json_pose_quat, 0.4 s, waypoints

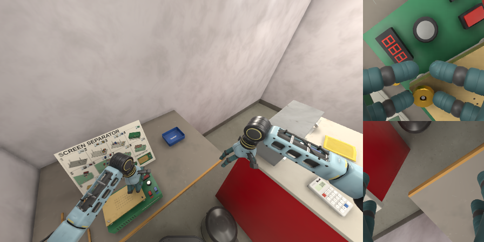R 419 -257 255, 0 0 -100, 0 100 0, 112, tips 19 -66 131, 19 66 131, -19 66 131, -19 -66 131. L 384 223 95, 1 -9 -100, -100 -5 -1, 8, tips 18 13 107, 19 -12 106, -19 -17 109, -19 17 109. Base. Head 0 43. Camera 136 0 775, 73 0 -68, 0 -100 0
{"right": {"position": [0.419, -0.257, 0.255], "rotation": [0.000, 0.001, -1.000, 0.000], "gripper": 0.112, "thumb": [0.019, -0.066, 0.131], "index": [0.019, 0.066, 0.131], "middle": [-0.019, 0.066, 0.131], "ring": [-0.019, -0.066, 0.131]}, "left": {"position": [0.384, 0.223, 0.095], "rotation": [0.028, 0.723, -0.689, 0.035], "gripper": 0.008, "thumb": [0.018, 0.013, 0.107], "index": [0.019, -0.012, 0.106], "middle": [-0.019, -0.017, 0.109], "ring": [-0.019, 0.017, 0.109]}, "base": [0.000, 0.000, 0.000], "head": [0.000, 0.751]}

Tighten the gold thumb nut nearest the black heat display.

{"right": {"position": [0.418, -0.257, 0.255]}, "left": {"position": [0.366, 0.231, 0.095], "rotation": [0.042, 0.328, -0.944, 0.016], "middle": [-0.019, -0.012, 0.106], "ring": [-0.019, 0.012, 0.106]}}
